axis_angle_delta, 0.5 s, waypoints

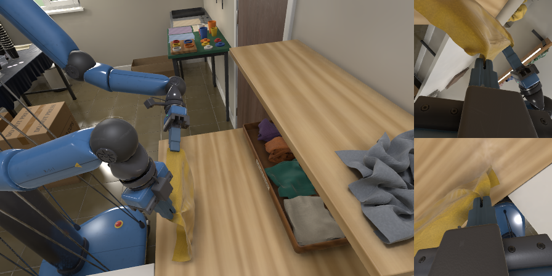R 503 -298 214, 21 -3 -98, -50 -86 -8, 2. L 524 -84 211, -11 -89 -44, 43 -44 79, 2. Base. Camera 590 -596 668, 5 76 -65, 99 -13 -8

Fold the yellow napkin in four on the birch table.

right position: 2.6 0.4 -2.1; rotation: 0.03 0.46 0.89 2.2; gripper: 0.4
left position: 2.5 0.3 -1.8; rotation: 0.59 -0.78 -0.21 4.6; gripper: 0.0
base: 0.0 0.0 0.0
